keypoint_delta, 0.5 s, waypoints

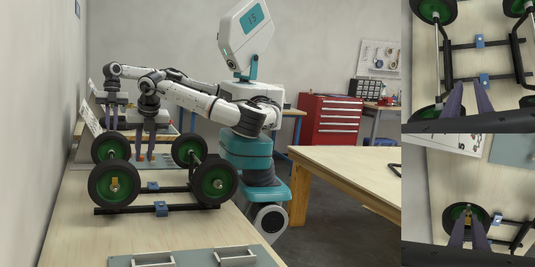R -337 336 1388, 8 95 -29, 96 0 27, 15. L -162 339 1104, -9 95 29, 95 0 32, 27. Base. Camera 533, 2 22 98, 100 -8 0

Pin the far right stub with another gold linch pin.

R500516492514500504486500496 L501500500499499500499499499 B500500500
